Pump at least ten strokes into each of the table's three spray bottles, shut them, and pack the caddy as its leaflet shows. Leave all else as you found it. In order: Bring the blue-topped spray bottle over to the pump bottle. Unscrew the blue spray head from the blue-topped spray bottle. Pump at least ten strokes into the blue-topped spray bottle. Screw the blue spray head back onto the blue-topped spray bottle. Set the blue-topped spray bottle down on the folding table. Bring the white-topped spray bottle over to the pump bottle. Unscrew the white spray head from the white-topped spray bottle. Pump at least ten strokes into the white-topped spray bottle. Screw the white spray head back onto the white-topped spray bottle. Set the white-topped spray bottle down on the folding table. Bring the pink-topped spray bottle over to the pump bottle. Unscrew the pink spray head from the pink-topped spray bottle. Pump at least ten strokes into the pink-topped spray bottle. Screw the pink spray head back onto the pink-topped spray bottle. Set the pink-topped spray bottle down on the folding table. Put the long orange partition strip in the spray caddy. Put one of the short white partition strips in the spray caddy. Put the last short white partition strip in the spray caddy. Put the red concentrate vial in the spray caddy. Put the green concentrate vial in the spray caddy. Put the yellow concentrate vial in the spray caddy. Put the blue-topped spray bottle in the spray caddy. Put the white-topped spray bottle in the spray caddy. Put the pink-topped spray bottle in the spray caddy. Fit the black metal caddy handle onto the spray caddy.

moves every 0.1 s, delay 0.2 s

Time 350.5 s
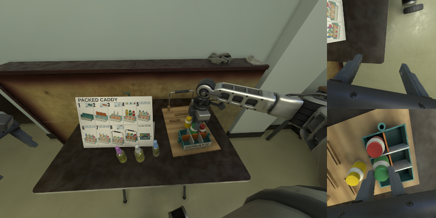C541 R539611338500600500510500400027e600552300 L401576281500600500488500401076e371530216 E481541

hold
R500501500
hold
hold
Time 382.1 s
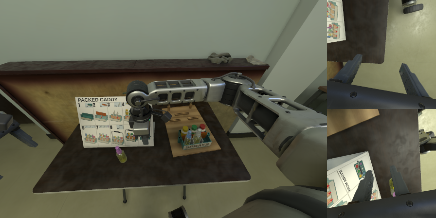C541 R479600312501600500505500400034e553547321 L401576281500600500488500401076e371530216 E481541

R452501489501501500500
R460501491
R471500494500501501500
R485500497
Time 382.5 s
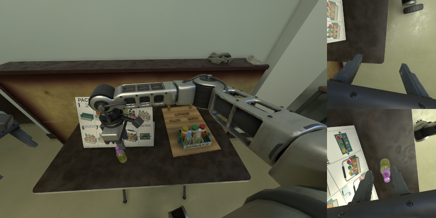C541 R458600307501600500503500400034e531547318 L401576281500600500488500401076e372530216 E481541

hold
hold
hold
hold
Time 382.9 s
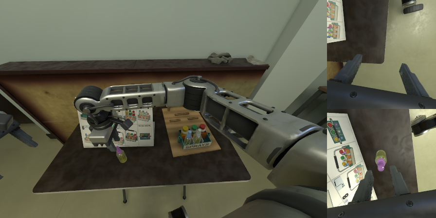C541 R452600306500600500502500400034e523547316 L401576281500600500488500401076e372530216 E481541

hold
hold
hold
hold
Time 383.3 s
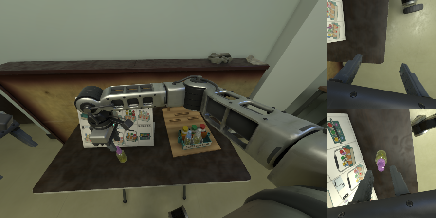C541 R452600306500600500502500400034e524547316 L401576281500600500488500401076e371530216 E481541

R499510501500500500510
R498520501
R499522500
R499520500
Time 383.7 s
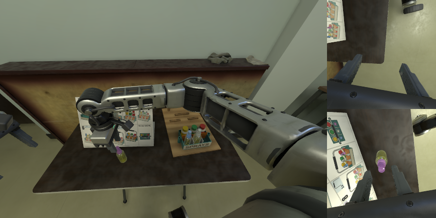C541 R452603306500600500502500400044e523548316 L401576281500600500488500401076e371530216 E481541

R500520500
R500518500
R500511500
hold
